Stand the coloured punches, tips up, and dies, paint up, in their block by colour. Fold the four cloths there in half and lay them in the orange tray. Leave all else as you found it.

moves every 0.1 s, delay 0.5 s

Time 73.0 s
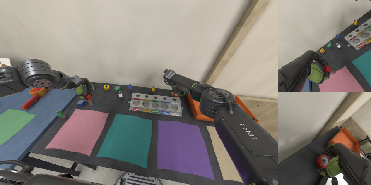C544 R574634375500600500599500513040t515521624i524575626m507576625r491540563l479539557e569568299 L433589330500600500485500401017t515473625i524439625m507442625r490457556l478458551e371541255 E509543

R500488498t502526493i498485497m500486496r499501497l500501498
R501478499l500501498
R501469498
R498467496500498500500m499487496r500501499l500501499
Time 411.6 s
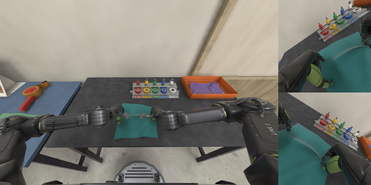C546 R520637317485599500505500600000t515539623i517555624m507545563r490543556l478542551e602576291 L472635319514599500495501400046t515495624i515412626m507457575r490460566l479461560e389587278 E500546

hold
hold
hold
L499500500
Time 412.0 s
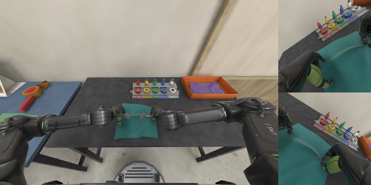C546 R520637317485599500505500600000t515539623i517555624m507545563r490543556l478542551e602576291 L472637319514599500495500400046t515495624i515412626m507457575r490460566l479461560e390588278 E500546

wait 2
L500500499
hold
Lt499494501i500504500
Lt499494500
Li500504500
L500501500t499496500i500504500
Lt500496500i500505500
Lt500495500
Li500505500
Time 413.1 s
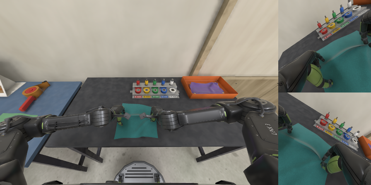C546 R520637317485599500505500600000t515539623i517555624m507545563r490543556l478542551e602576291 L472637319514599499495500400045t516495625i515413626m507457575r490460566l479461560e390587278 E500546

Li500505500
hold
Lt500495500i500505500
Lt499500500i500505500
hold
Li500505500
Li500505500
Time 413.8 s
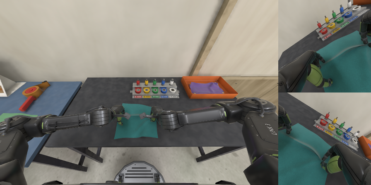C546 R520637317485599500505500600000t515539623i517555624m507545563r490543556l478542551e602576291 L472637319514599500495500400039t515493624i515421626m507457575r490460566l479461560e390587278 E500546

Li500506500
Li500506500
Li500507499
L500501498499500500500t500499500
Li501507499
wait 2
Li500504500
Li500504500
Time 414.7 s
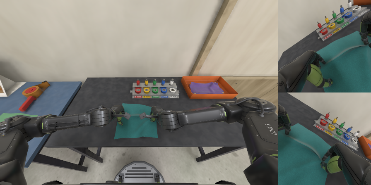C546 R520637317485599500505500600000t515539623i517555624m507545563r490543556l478542551e602576291 L472637319514599499495500400036t515493624i515426625m507457575r490460566l479461560e390587278 E500546

Li500502500
Lt500494500i501504499m500500499
Lt500489500i501509498m500500497r500500497l501500498
Lt500484499i501514497
Lt500482499i501514497m500500497l501500497
Lt500483498i501511497m500500497r500500497l501500497
Lt501484497i501508498m500500497
Lt501486498i501507499m500500497r500500497l501500498
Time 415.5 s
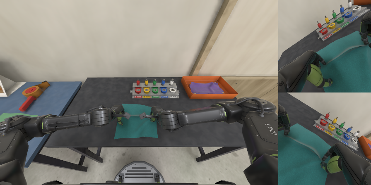C546 R520637317485599500505500600000t515539623i517555624m507545563r490543556l478542551e602576291 L472637319514599499495500400034t515492624i515429625m507457574r490460566l479461560e390587278 E500546

Li501506499m500500497r500499497l500500498
Lt500493499i501506499m500500497l500500498
Lt500493499i501506499m500500497r500499497l500499498
Li501506499m500500497l500499498
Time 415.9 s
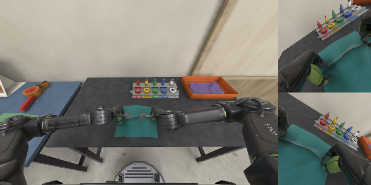C546 R520637317485599501505500600000t515539623i517555624m507545563r490543556l478542551e602576291 L472637319514599498495499400011t516477624i517445622m507457570r490460562l479461556e390587278 E500546

Lt500492498i501507498m500499498r500499498
Lt500491498i501508498l500499499
Lt500490498m500499499r500499499
Lt500489497i501508497m500499499r500499499l500499499
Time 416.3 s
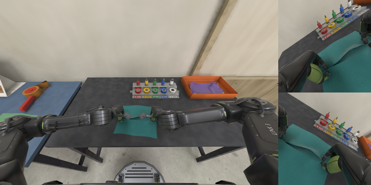C546 R520637317485599500505500600000t515539623i517555624m507545563r490543556l478542551e602576291 L472637319514599499495500400000t517467622i518451621m507457566r490459559l479461553e390588278 E500546

Lt500488497i501509497l500499499
Lt500487496
hold
Lt500486496i502510496
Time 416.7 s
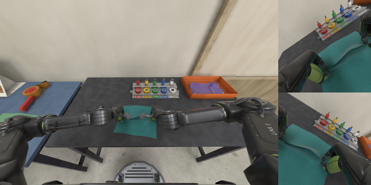C546 R520637317485599500505500600000t515539623i517555624m507545563r490543556l478542551e602576291 L472637319514599499495500400000t517468623i518453622m507456564r490458557l478460552e390587278 E500546

Lt500485496
hold
Li500510496
Lt499484495i499511495
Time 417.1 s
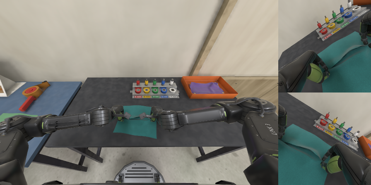C546 R520637317485599500505500600000t515539623i517555624m507545563r490543556l478542551e602576291 L472637319515599499495500400000t516469624i518454623m507455563r490457556l478458551e390587278 E500546

Lt500484495
hold
L499500500
L499496499e499495502
